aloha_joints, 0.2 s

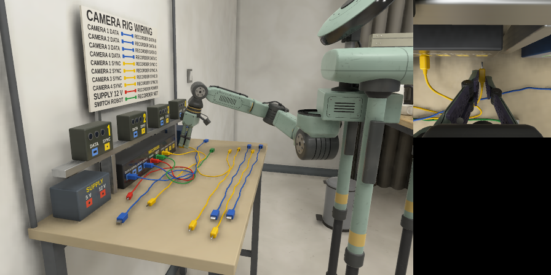R joints 72 95 -72 97 90 -93 26, 757 -204 52, 27 0 -96, 0 -100 0, 13. Torso joints 579. Base. Camera 336 999 381, 25 -94 -23, -97 -26 0
[1.253, 1.650, -1.254, 1.694, 1.571, -1.626, 0.454, 0.11, 0.579, 0.000, 0.000, 0.000]

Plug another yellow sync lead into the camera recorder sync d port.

[1.230, 1.652, -1.258, 1.662, 1.568, -1.628, 0.437, 0.00, 0.579, 0.000, 0.000, 0.000]
